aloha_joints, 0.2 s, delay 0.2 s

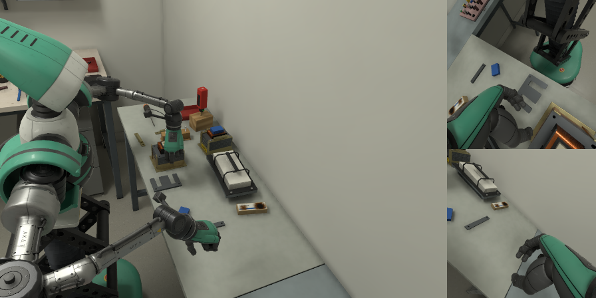R joints 83 97 -84 130 76 -49 20, 410 -317 191, 0 0 -100, 95 30 0, 30, tips 15 25 124, 24 69 126, 6 70 125, -10 40 66, -22 39 59. L joints 56 59 -57 113 81 -89 -54, 402 232 117, 9 42 -90, 18 88 43, 40, tips 15 -19 125, 23 -74 125, 6 -75 125, -10 -41 65, -21 -39 60. Torso joints 291. Base. Camera 244 -912 1005, 26 76 -59, 96 -26 8
[0.972, 1.038, -1.003, 1.970, 1.419, -1.545, -0.948, 0.42, 0.015, -0.019, 0.125, 0.023, -0.074, 0.125, 0.006, -0.075, 0.125, -0.010, -0.041, 0.065, -0.021, -0.039, 0.060, 1.441, 1.701, -1.459, 2.266, 1.330, -0.863, 0.347, 0.31, 0.015, 0.025, 0.124, 0.024, 0.069, 0.126, 0.006, 0.070, 0.125, -0.010, 0.040, 0.066, -0.022, 0.039, 0.059, 0.291, 0.000, 0.000, 0.000]

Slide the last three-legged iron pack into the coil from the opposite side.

[0.946, 0.980, -1.007, 1.912, 1.583, -1.599, -1.433, 0.42, 0.015, -0.019, 0.124, 0.023, -0.074, 0.125, 0.006, -0.074, 0.125, -0.010, -0.040, 0.066, -0.021, -0.039, 0.060, 1.441, 1.701, -1.458, 2.266, 1.330, -0.864, 0.347, 0.31, 0.015, 0.025, 0.125, 0.024, 0.069, 0.126, 0.006, 0.069, 0.125, -0.010, 0.040, 0.066, -0.022, 0.039, 0.059, 0.291, 0.000, 0.000, 0.000]
